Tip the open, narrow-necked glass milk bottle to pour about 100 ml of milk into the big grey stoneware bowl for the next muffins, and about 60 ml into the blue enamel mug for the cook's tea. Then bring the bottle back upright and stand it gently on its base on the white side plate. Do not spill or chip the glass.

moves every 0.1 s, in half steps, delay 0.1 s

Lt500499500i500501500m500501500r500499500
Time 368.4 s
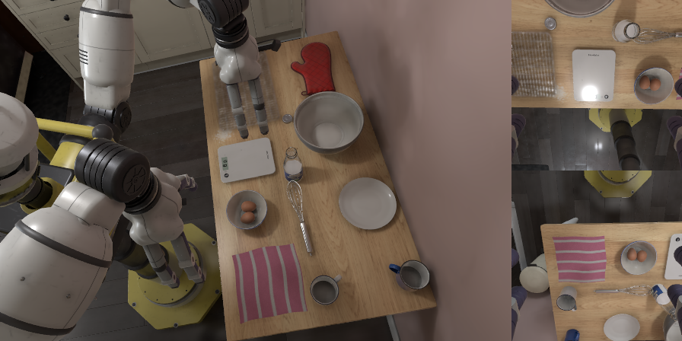C562 R427699312500600500485500599202t529383735i529616735m471616735r471384735e370629210 L465709417500600500515500401202t529617735i529383734m471383734r471617734e382630501

R499498494 L498504516t500488500i500512500m500512500r500488500e503520522
R496494484500502500500 L496510543i500512500m500512500r500488500e499538547
R492492475500506500500 L496516567498502498500t500490500i500511500m500511500r500489500
R489488467500506500500 L495518576t500494500i500511500m500511500r500489500
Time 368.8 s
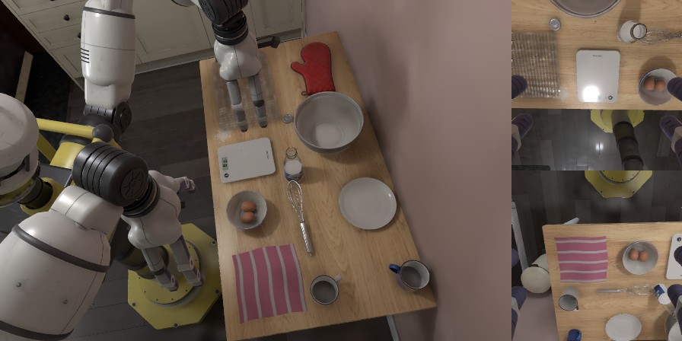C562 R427698309500600500487500599202t529383735i529616735m471616735r471384735e368629208 L465711424501600499514499401183t529605735i529396735m471396735r471604735e381637509

R487486455500506500500 L492522586500502498500t500495500i500511500m500511500r500489500
R489484449500508500500 L491524594502502498500t500494500i500511500m500511500r500489500
R486482445498510502500 L491528602504502497500t500493500i500511500m500511500r500489500
R484480444498510502500 L489528605504502497500t500492500i500511500m500511500r500489500
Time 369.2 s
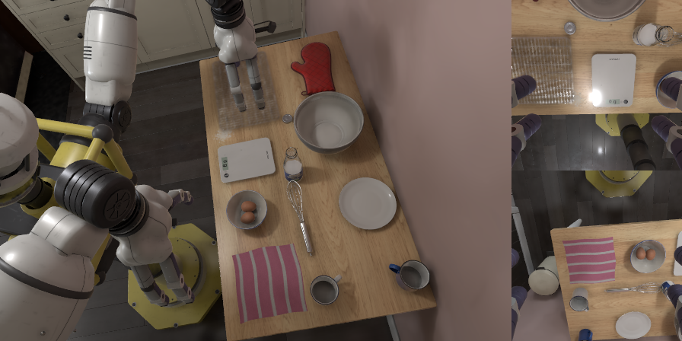C562 R424694299501600501493499600202t529383735i529616735m471616735r471384735e362630199 L463716444503600498513497401162t529597735i529409735m471409735r471591735e375651525

R485482441498510502500 L489532605504502497500t500492500i500511500m500511500r500489500
R486482443498508500500 L489534605506502497500t500492500i500511500m500511500r500489500
R489484451496508501500 L488534601506502497500t500491500i500511500m500511500r500488500
R491486463496506503500 L488530587506500497500t500491500i500511500m500511500r500488500
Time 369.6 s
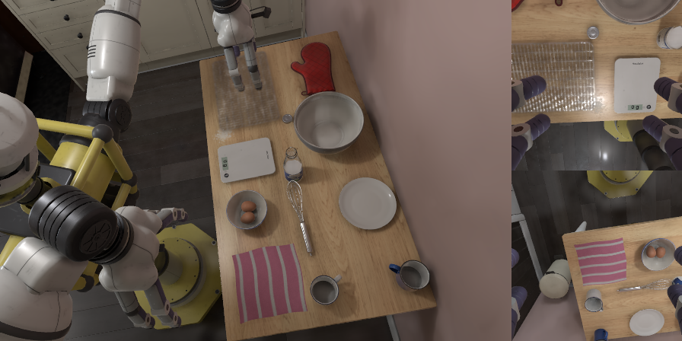C562 R421691288501600502500498600202t529383735i529616735m471616735r471384735e356631191 L460722465507600496511496401137t529586735i529423735m471423735r471577735e369675540

R494490471496504503500 L491530574508500497500t500491500i500512500m500512500r500488500
R497494480 L493522551508500497500t500491500i500505500m500505500r500495500
R497498490498502500500 L494514527t500490500i500505500m500505500r500495500
R497500496 L496508515t500490500i500503500m500503500e502508502
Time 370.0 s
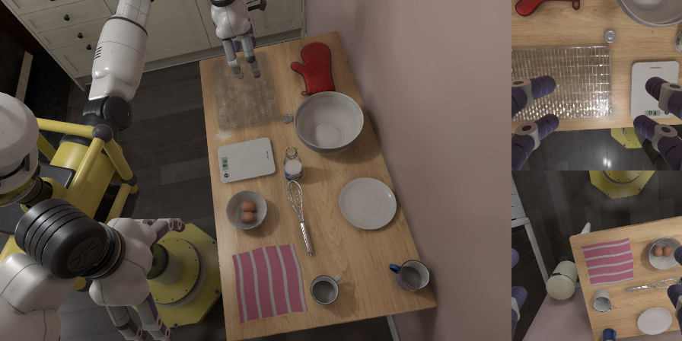C562 R420689283501600501502499600202t529383735i529616735m471616735r471384735e353631188 L459727476510599497510496401116t529574735i529432735m471432735r471567735e368693547

R499500496 L497506510506500501500t500490500
R502500498 L496508513504500499500t500497499i500510499m500510499r500491499
R500498498 L496508513t500497500i500501500m500501500r500499500
L498510512502500498500
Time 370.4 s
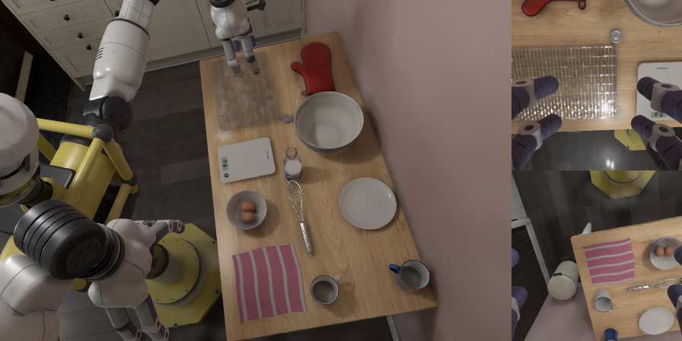C562 R420689283500600501502499600202t529383735i529616735m471616735r471384735e353631188 L458729479511599499510498401101t529566734i529440734m471440734r471561734e369699548

R499498496 L499508510t500498500
L497508510502498500500
R499498496500502500500 L496508513502498500500e505524503
L496510511502500498500e507532503
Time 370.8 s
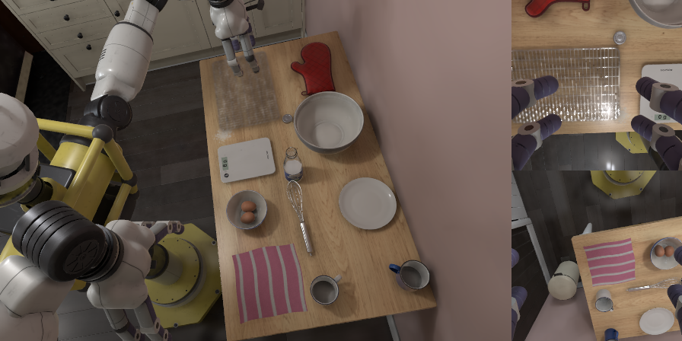C562 R420689282501600500502500600202t529383735i529616735m471616735r471384735e353631188 L458730481512599499511498401102t529564734i529436735m471436735r471564735e371706549

R500500498 L497508510e507530503
R497500496 L497508510
L496508511502500500500e490506503
R497498496 L494510511502500498500e488510504
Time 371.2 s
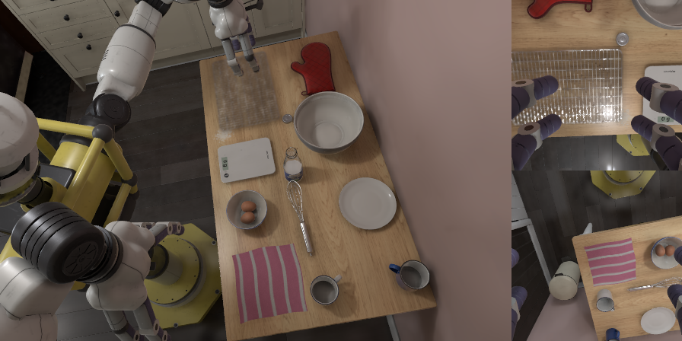C562 R419689281501600501503499600202t529383735i529616735m471616735r471384735e352631187 L458732483513599500511498401102t529564734i529436735m471436735r471564735e371711549

L497514505503498495500e484504504
R502500498 L495536477504496485500e451480507
L490554445507492477500e439470509
L490546421507492477500e488492502
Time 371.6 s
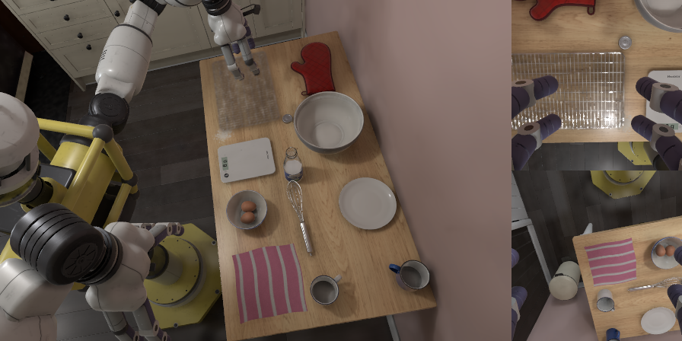C562 R419689281500600500503500600202t529383735i529616735m471616735r471384735e352631187 L457739479522598504514501401102t529564734i529436735m471436735r471564735e364709551

L499530411503494481500e553532492
L505520424500496488500
L504512447499498492500
L500506462
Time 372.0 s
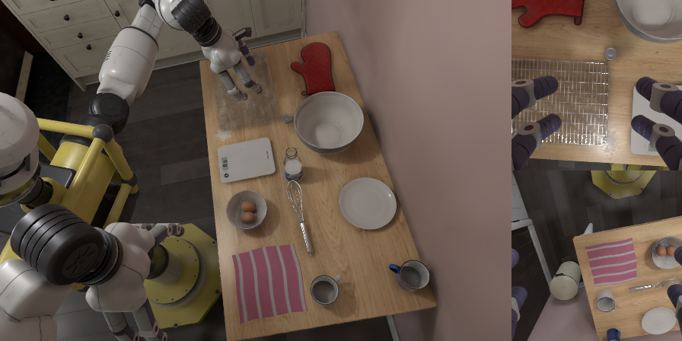C562 R419689281500600500503500600202t529383735i529616735m471616735r471384735e352631187 L458743465533594509519503402102t529564734i529436735m471436735r471564735e378718548

R500500500500502500500 L501506465498500498500e564544479
Re500500500 L503508467500498498500e558532479
Re500502498 L503506467502498498500e550516481
L503504463501498496500e548506481
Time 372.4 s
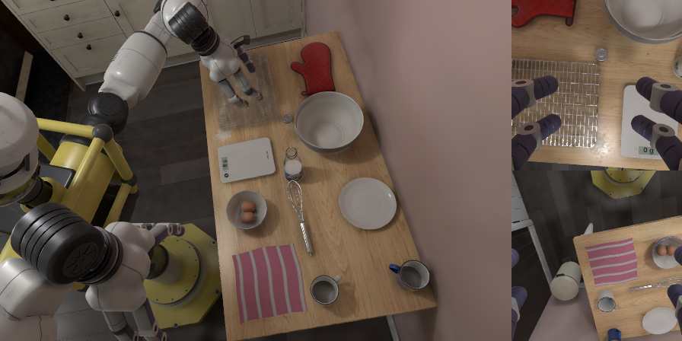C562 R419689281500600500504500600202t529383735i529616735m471616735r471384735e352631187 L458745458535593509520502402102t529564734i529436735m471436735r471564735e389725545

Re500498498 L504504461501498496500e542496482
Re500502498 L503506463502498498500e538490482
Re500506498 L503506465501498496500e532488483
Re500502500 L503504463499498496500e532486483
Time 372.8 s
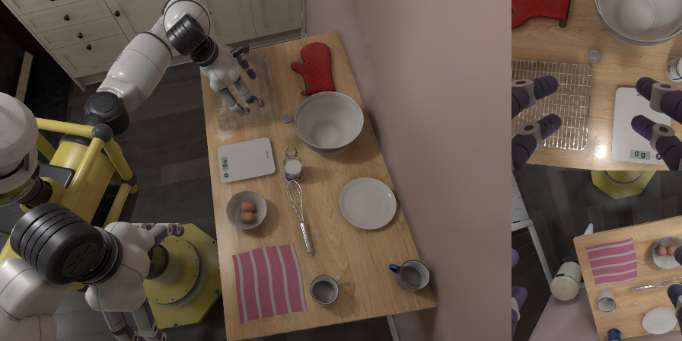C562 R419689281500600500504500600202t529383735i529616735m471616735r471384735e352631187 L459746451538592512522503403102t529564734i529436735m471436735r471564735e398723541

L503504465499498496500e528488484
Re500500500 L501506467499498496500e528486484
L504508455501498494500e539480476
L507508440501496492500e553470464
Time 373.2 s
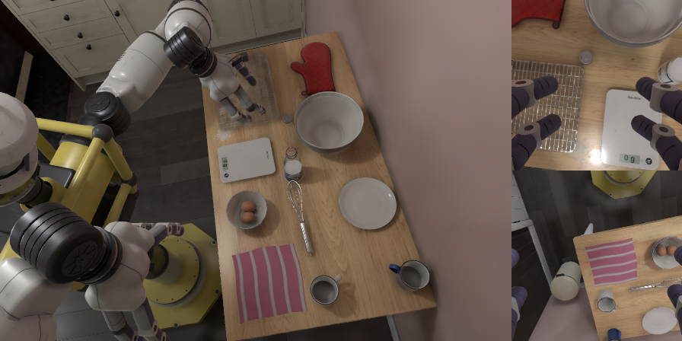C562 R419689281500600500504500600202t529383735i529616735m471616735r471384735e353631187 L460747443541590514525504403102t529564734i529436735m471436735r471564735e406720536

L508508430501494492500e564464456
L509512420503494492500e578456440
L514514403504494487500e593442420
L517516394504492485500e595430403
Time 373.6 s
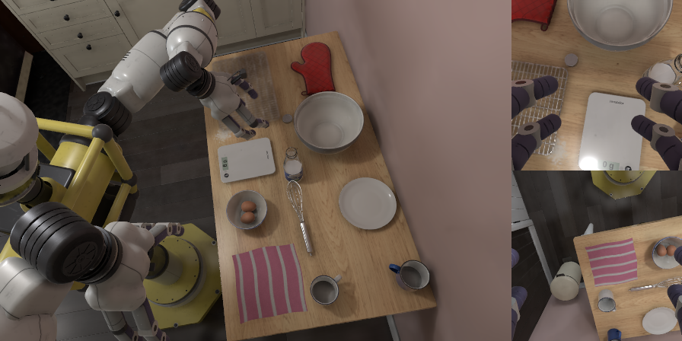C562 R419688281500600500504500600202t529383735i529616735m471616735r471384735e353631187 L463749426547586519531505405102t529564734i529436735m471436735r471564735e423711523

L517518392504490485500e590418394
L518518398504490485500e575408390
L522520402504492483500e562406386
L525524409503490481500e554418383
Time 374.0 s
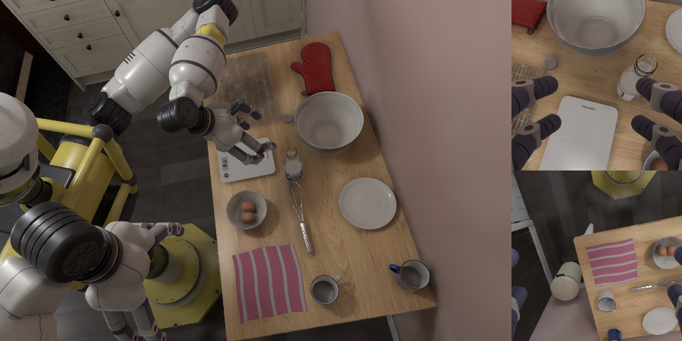C562 R419689281500600500504500600202t529383735i529616735m471616735r471384735e353631188 L467753405555579529540506409102t529564734i529436735m471436735r471564735e442692497

L532530414503488479500e557448375
Re494496499 L535536424503486479500e554472373
L536540444505486479500e541474391
L537540464505488479500e525474409
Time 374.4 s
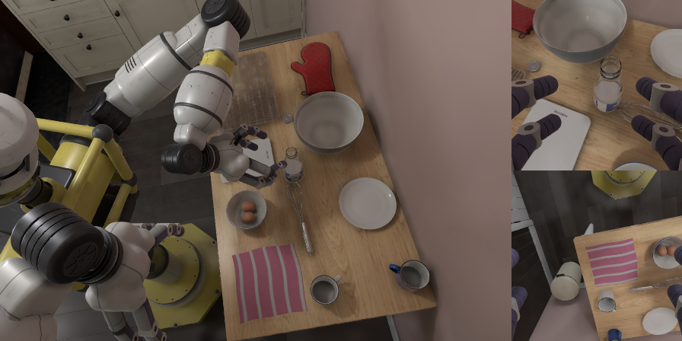C562 R420689281500600500504500600202t529383735i529616735m471616735r471384735e352631188 L475760391562567540552503415103t529564734i529436735m471436735r471564735e453682469

L531536487504492483500e508470442
L526530500500492488500e499470464
L515516504499496494500e494478487
Le497494505
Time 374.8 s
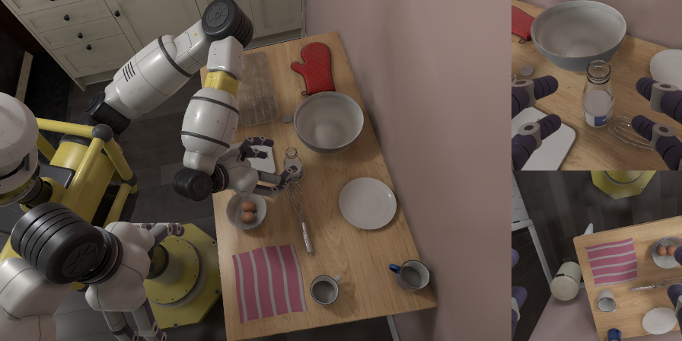C562 R419689281500600500504500600202t529383735i529616735m471616735r471384735e352631188 L481765390565559547558500419102t529564734i529436735m471436735r471564735e455676457

hold
hold
hold
hold
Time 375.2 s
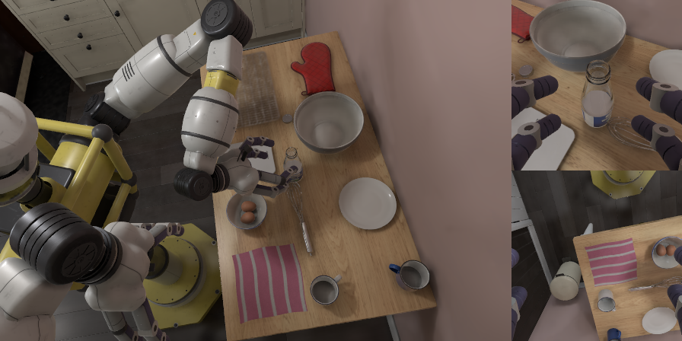C562 R419689281500600500504500600202t529383735i529616735m471616735r471384735e352631187 L481765390565560546558500418102t529564734i529436735m471436735r471564735e455676458

L507516503502500498500t500495500i500505500m500505500r500495500e496488488
L513534508505500493500e496474470
L520546511506500489500t500495500i500505500m500505500r500495500e495464452
L522550513508502489500t500499500i500501500m500501500r500499500e493456436
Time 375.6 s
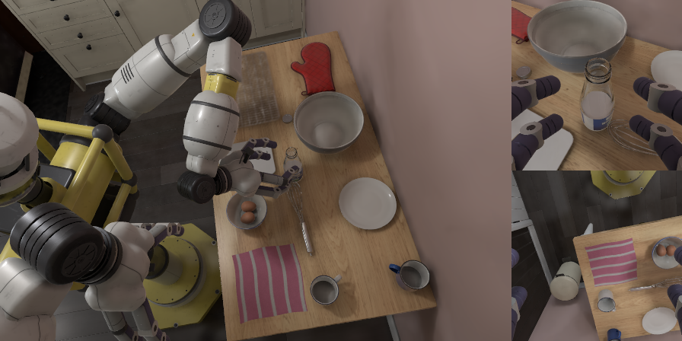C562 R420689281500600500504500600202t529383735i529616735m471616735r471384735e352631187 L484771391568555548558500418094t529559734i529440735m471440735r471560735e454672453

L525552517508502489500t500494499i500509499m500509499r500491499e494466432
L527548518508500487500t500499500i500501500m500501500r500499500e506496447
L527540518507500491500t500494500i500509499m500509499r500491499e512516470
L525532517505500493500t500501500i500498500m500498500r500502500
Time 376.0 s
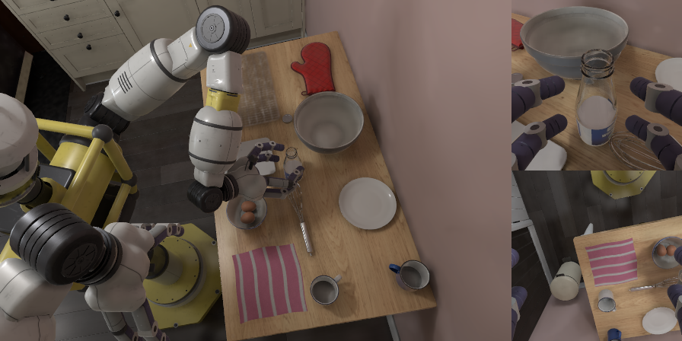C562 R420689281500600500504500600202t529383735i529616735m471616735r471384735e352631187 L490781395573545551558500418086t529556734i529445734m471445734r471555734e455669441

L518522514t500501500
L514514510
L507506505
L502502502
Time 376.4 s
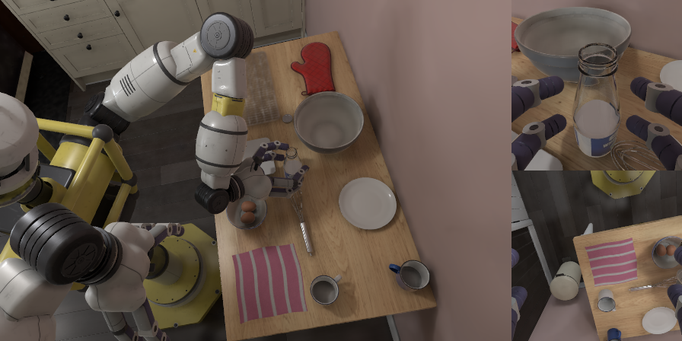C562 R419689281500600500504500600202t529383735i529616735m471616735r471384735e352631187 L493784398574543552558500418087t529557734i529444734m471444734r471556734e456672441

hold
hold
Lt500495500i500506500m500506500r500494500
Lt500488500i500512500m500512500r500488500
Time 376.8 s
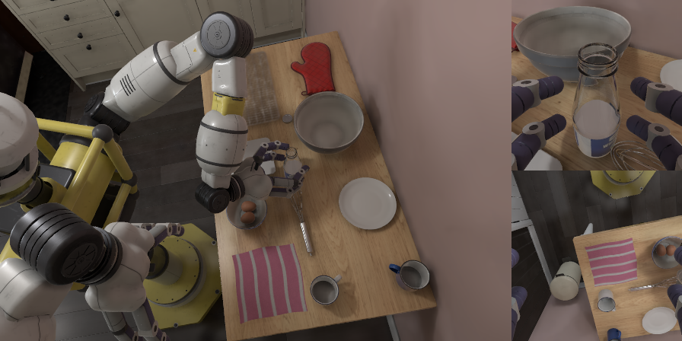C562 R419689281500600500504500600202t529383735i529616735m471616735r471384735e352631187 L493784397574544552558500418086t529556734i529444734m471444734r471556734e456672441

hold
Lt500489500i500512500m500512500r500488500
Lt500489500i500512500m500512500r500488500
Lt500489500i500512500m500499500r500501500
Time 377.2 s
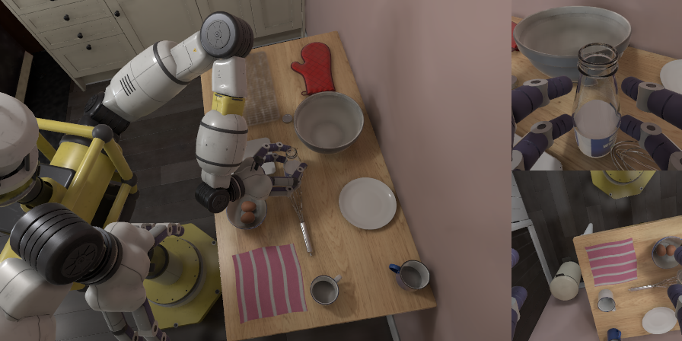C562 R419689281500600500504500600202t529383735i529616735m471616735r471384735e352631187 L493784397574544552558500418056t529541734i529459734m471456735r471544735e456672441

Lt500499500i500499500m500502499r500498499
Lt500499499i500504498m500510497r500490497
Lt500491496i500516494m500524494r500476494
Lt500481493i500530489m500535489r500465489
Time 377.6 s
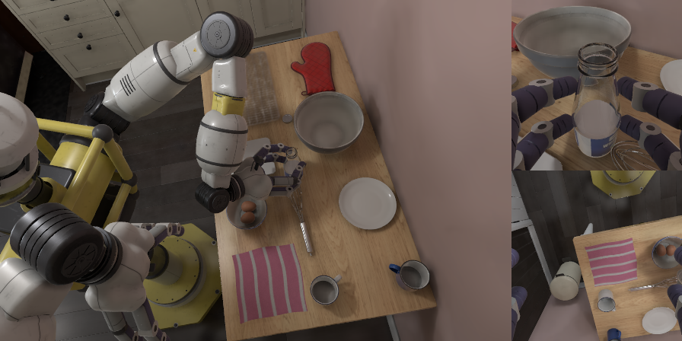C562 R419689281500600500504500600202t529383735i529616735m471616735r471384735e352631187 L493784398574544552558500418044t529535733i529465733m471456734r471544734e456672441

Lt500482494i500528490m500536489r500464489
Li500526491
hold
hold
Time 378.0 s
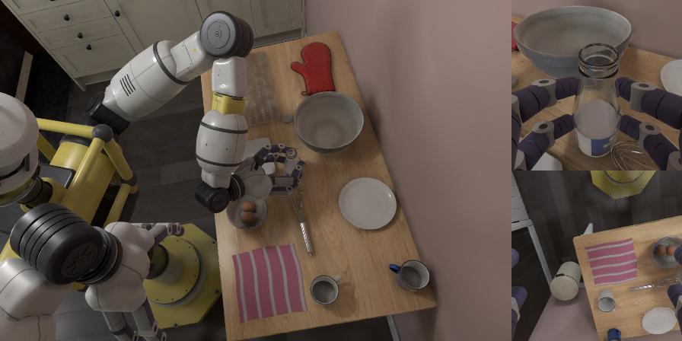C562 R419689281500600500504500600202t529383735i529616735m471616735r471384735e352631187 L493784398573544552558500418041t530534733i529467732m471457734r471543734e456672442

L500480500
L500458500500502500500t500484495
L500432500
L500418500496500503500
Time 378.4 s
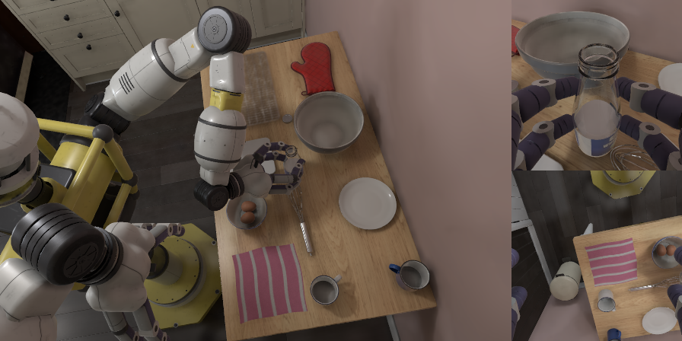C562 R419689281500600500504500600202t529383735i529616735m471616735r471384735e352631187 L493777398574544551557500418041t530534733i529467732m471457734r471543734e453667445

L507402503487500510500e447440591
L509394509476502518500e429444634
L512398514471504520500e423466655
L517406518469506521500e424490657
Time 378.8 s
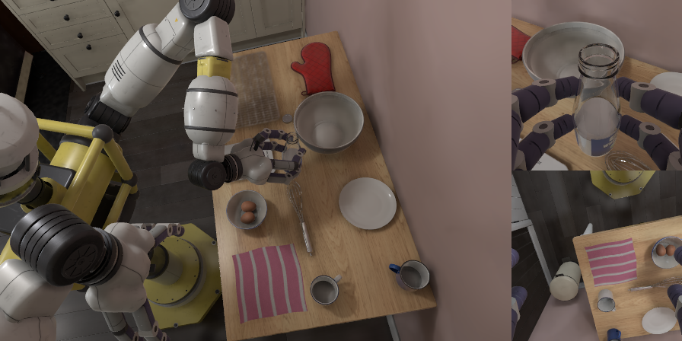C562 R419689281500600501504499600202t529383735i529616735m471616735r471384735e352631187 L494757399568559542556495417041t530534733i529467732m471457734r471543734e440657470

L521426521470508518500e432514643
L524440523470510516500e438532632
L524458525470512515500e443548623
L524474525469512513500e449560610
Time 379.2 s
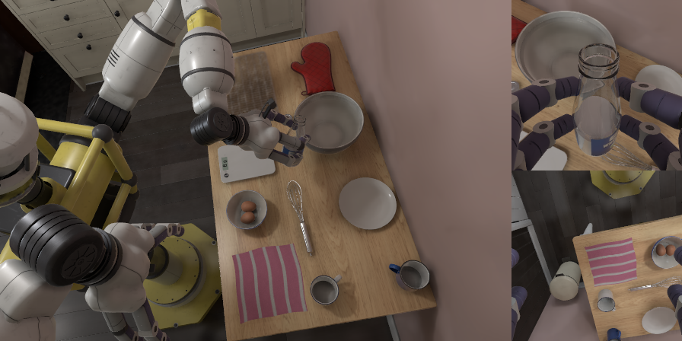C562 R419689281501600501504499600202t529383735i529616735m471616735r471384735e352631187 L498746402560577523552485416041t530534733i529467732m471457734r471543734e427663498

L524492523468510513500e454570602
L521506521468510513500e457574591
L519520519466508513500e460578583
L515534518466508515500e461582576
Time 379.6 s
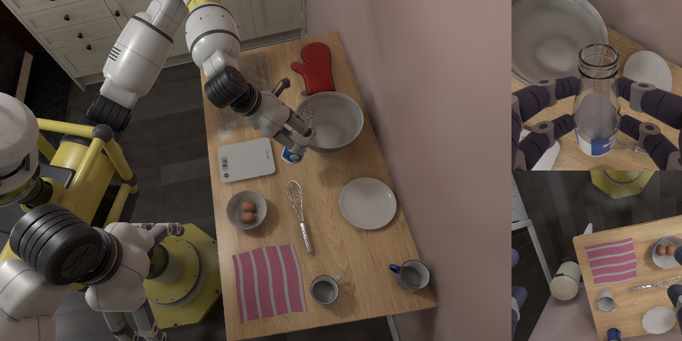C562 R419689281501600501504499600202t529383735i529616735m471616735r471384735e352631187 L502747406552585500548471417041t530534733i529467732m471457734r471543734e418677516

L512544516466506515500e461582568
L508548513468506515500e464576558
L505544509470504515500e468568547
L505536505473502512500e473554536
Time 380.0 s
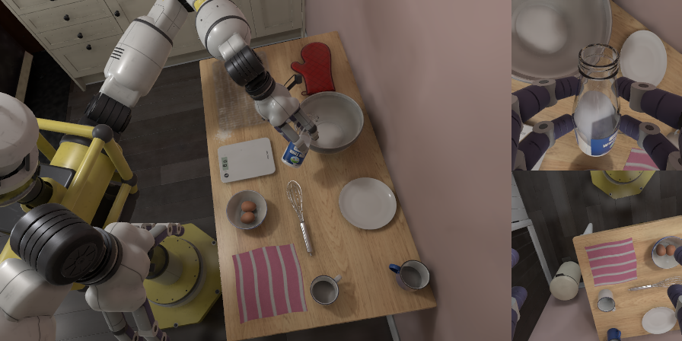C562 R420689281501600500504500600202t529383735i529616735m471616735r471384735e352631187 L504757407541589478549458423041t530534733i529467732m471457734r471543734e411693528

L503526504479500511500e479538525
L501518504485500510500e486526516
L498506502491500505500e489510510
hold
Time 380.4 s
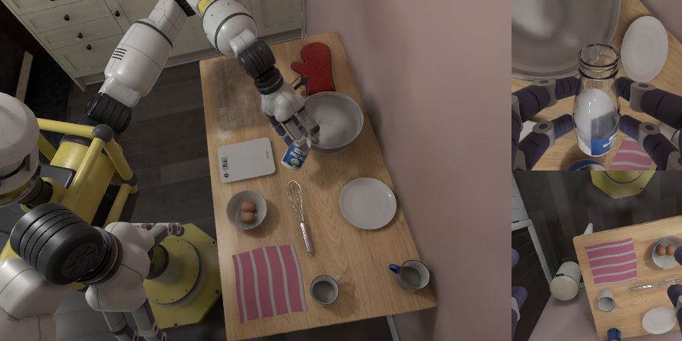C562 R420689281500600500504500600202t529383735i529616735m471616735r471384735e352631187 L504762407535588468551453428041t530533733i529467732m471457734r471543734e408698531

hold
hold
L500500500493498505500
L500504500486500512500t500485495m500536488r500464488
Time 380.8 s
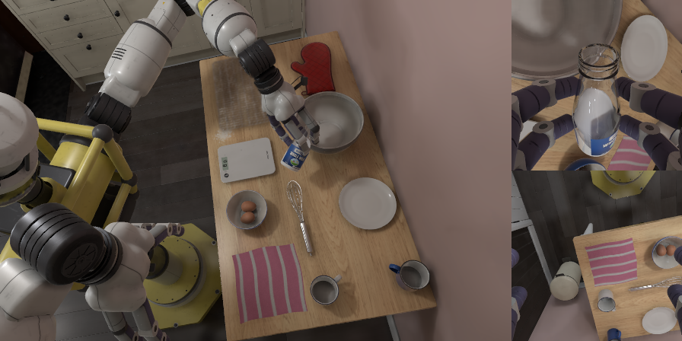C562 R420689281500600500504500600202t529383735i529616735m471616735r471384735e352631187 L504762407534588466552453429041t530534733i529467732m471457734r471543734e408699532

L500506502478500517500
L502506502476500518500
L503502504476500518500
L501498504480500515500
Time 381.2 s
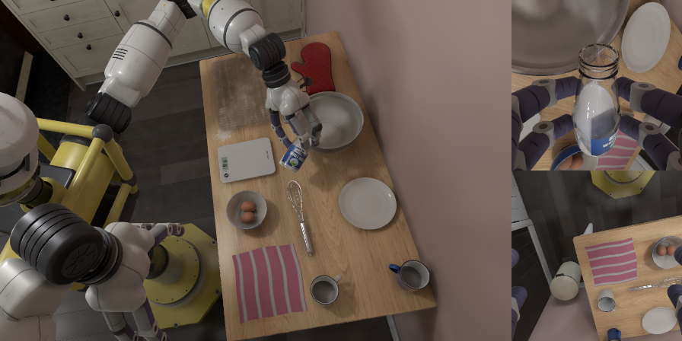C562 R419689281500600500504500600202t529383735i529616735m471616735r471384735e352631187 L504764407523585453558449436041t530534733i529467732m471457734r471543734e406703534

L500494502482500513500
L500494502485498510500
L503496504487498510500
L501498504487500510500
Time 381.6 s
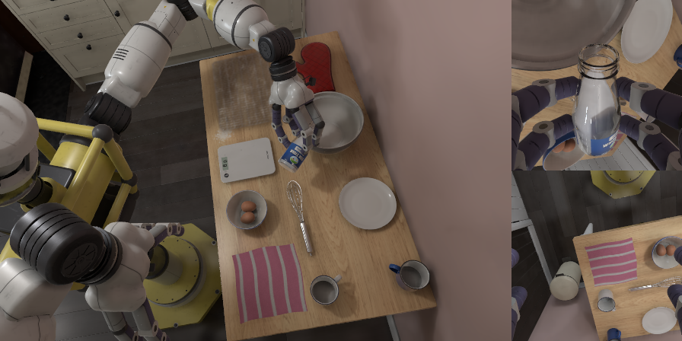C562 R420689281500600500504500600202t529383735i529616735m471616735r471384735e352631187 L504763407516581444563448442041t530534733i529467732m471457734r471543734e405706535

L503498504487500510500
L503498504487500510500
L503496504489500508500
L501496504489500508500
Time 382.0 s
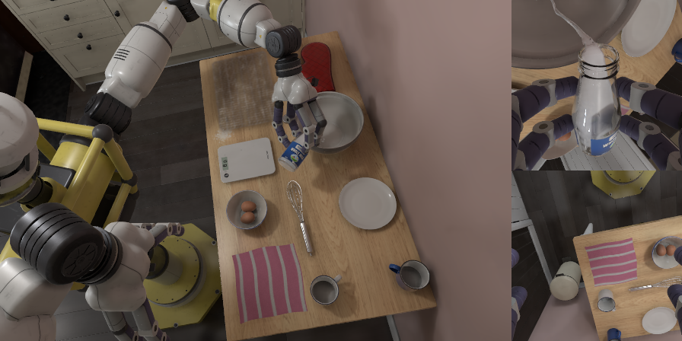C562 R420689281500600500504500600202t529383735i529616735m471616735r471384735e352631187 L504763407511577437566447446041t530534733i529467732m471457734r471543734e405708535

L500496502493498505500
hold
L500496500
hold
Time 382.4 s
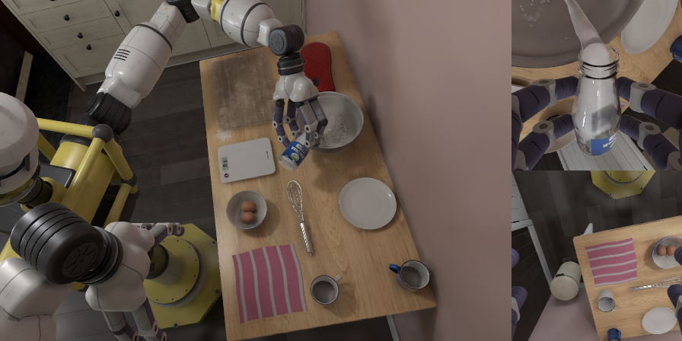C562 R419689281500600500504500600202t529383735i529616735m471616735r471384735e352631187 L504763407510575435567447449041t530534733i529467732m471457734r471543734e405709536

hold
hold
hold
hold
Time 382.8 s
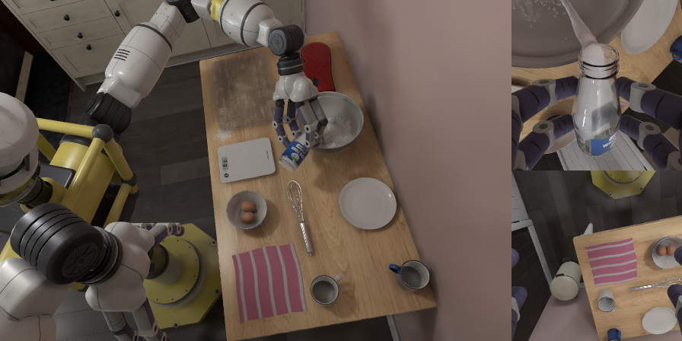C562 R419689281500600500504500600202t529383735i529616735m471616735r471384735e352631187 L504763407510576435567447449041t530534733i529467732m471457734r471543734e404709536

hold
hold
hold
hold
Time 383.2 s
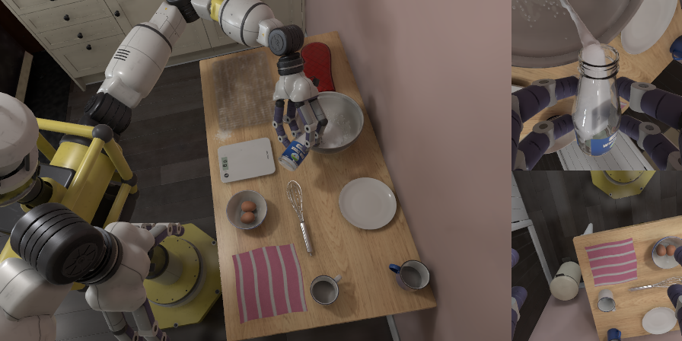C562 R419689281500600500504500600202t529383735i529616735m471616735r471384735e352631187 L504763407510576435567447449041t530534733i529467732m471457734r471543734e404709536

hold
hold
hold
hold
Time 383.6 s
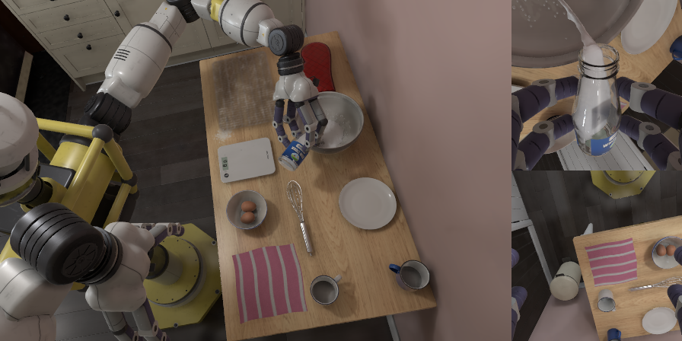C562 R420689281500600500504500600202t529383735i529616735m471616735r471384735e352631187 L504763407510576435567447449041t530534733i529467732m471457734r471543734e404709536

hold
hold
hold
hold
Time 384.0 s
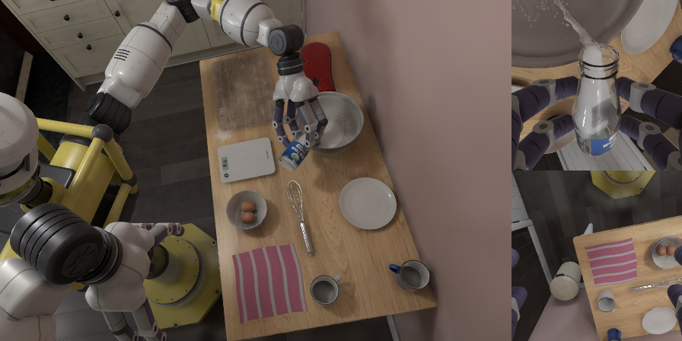C562 R420689281500600500504500600202t529383735i529616735m471616735r471384735e352631187 L504763407510576435567447449041t530534733i529467732m471457734r471543734e404709536

Li500525492r500464487
hold
hold
L498496500504502497500
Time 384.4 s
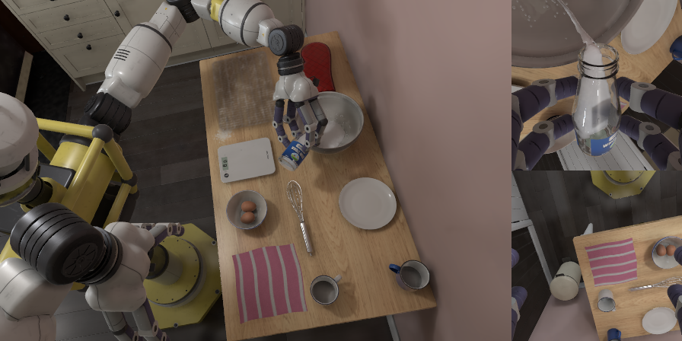C562 R420689281500600500504500600202t529383735i529616735m471616735r471384735e352631187 L504763407510576435567447449041t530533733i529467733m471457734r471543734e404709536

L496496499509502493500
L495496495514500488500
L495498495520500483500
L495500495525500480500e507474491
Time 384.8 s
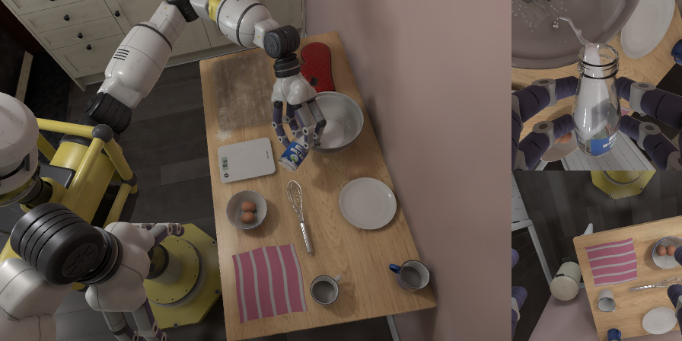C562 R419689281500600500504500600202t529383735i529616735m471616735r471384735e352631187 L504763407516581443563447443041t530533733i529467733m471457734r471543734e405707535

L495498495527500480500
L495492497529500478500
L495488497529500478500
L499488492529502476500
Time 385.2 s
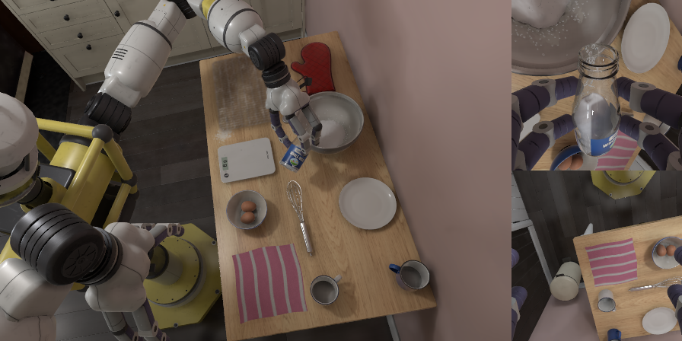C562 R420689281500600500504500600202t529383735i529616735m471616735r471384735e352631187 L504763407531587462554451432041t530533733i529467733m471457734r471543734e407701533

L501496482529502478500
L509500462529502476500e545444451
L518502441527502476500e561432433
L527504421525502478500
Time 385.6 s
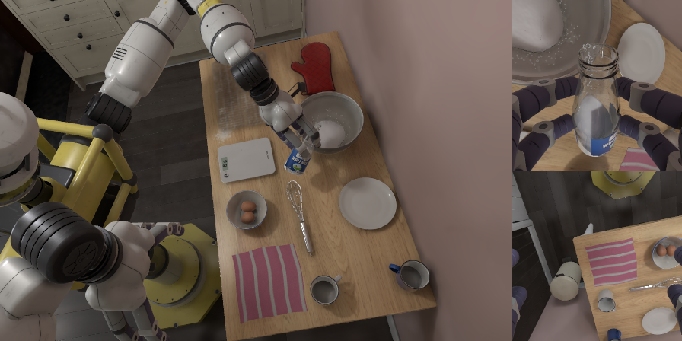C562 R419689281500600500504500600202t529383735i529616735m471616735r471384735e352631188 L507763401547586480545457422041t530533733i529467733m471457734r471543734e416691524

L533506408523502480500e594450393
L538510398522504485500e598462381
L541508393518504485500e590462372
L543506391516504484500e578456367
